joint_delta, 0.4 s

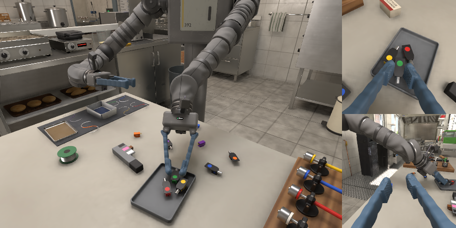R joints 17 48 -20 85 -61 77 -123, 541 -237 157, 26 96 0, 95 -26 18, 28. L joints 77 -14 -133 22 77 -36 -97, 839 -18 28, 77 0 -63, 0 -100 -1, 18. Camera 1241 32 415, -87 -13 -47, -15 99 -1

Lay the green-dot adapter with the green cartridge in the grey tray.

L500500500500500500500515
